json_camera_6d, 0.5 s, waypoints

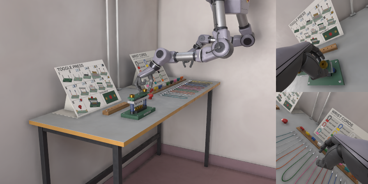R 379 -200 2223, -3 99 10, -97 -5 24, 13, tips 15 27 125, 22 67 126, 5 43 74, -11 40 66, -27 38 59. L 39 -18 1678, 2 97 24, 98 3 -18, 35, tips 15 -22 124, 23 -72 125, 5 -72 125, -11 -40 66, -27 -38 60. Base. Camera 496, 0 -97 -23
{"right": {"position": [0.379, -0.200, 2.223], "rotation": [-0.247, 0.086, -0.965, -0.969, -0.053, 0.243], "gripper": 0.013, "thumb": [0.015, 0.027, 0.125], "index": [0.022, 0.067, 0.126], "middle": [0.005, 0.043, 0.074], "ring": [-0.011, 0.040, 0.066], "little": [-0.027, 0.038, 0.059]}, "left": {"position": [0.039, -0.018, 1.678], "rotation": [0.178, -0.238, 0.955, 0.984, 0.026, -0.177], "gripper": 0.035, "thumb": [0.015, -0.022, 0.124], "index": [0.023, -0.072, 0.125], "middle": [0.005, -0.072, 0.125], "ring": [-0.011, -0.040, 0.066], "little": [-0.027, -0.038, 0.060]}, "base": [0.000, 0.000, 0.000]}

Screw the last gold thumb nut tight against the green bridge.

{"right": {"position": [0.379, -0.200, 2.223], "rotation": [-0.247, 0.086, -0.965, -0.969, -0.053, 0.243], "gripper": 0.013, "thumb": [0.015, 0.027, 0.125], "index": [0.022, 0.067, 0.126], "middle": [0.005, 0.043, 0.074], "ring": [-0.012, 0.040, 0.066], "little": [-0.027, 0.038, 0.059]}, "left": {"position": [0.038, -0.018, 1.677], "rotation": [-0.821, -0.125, 0.557, 0.571, -0.192, 0.798], "gripper": 0.035, "thumb": [0.015, -0.022, 0.124], "index": [0.022, -0.072, 0.125], "middle": [0.005, -0.071, 0.125], "ring": [-0.011, -0.040, 0.066], "little": [-0.027, -0.038, 0.059]}, "base": [0.000, 0.000, 0.000]}
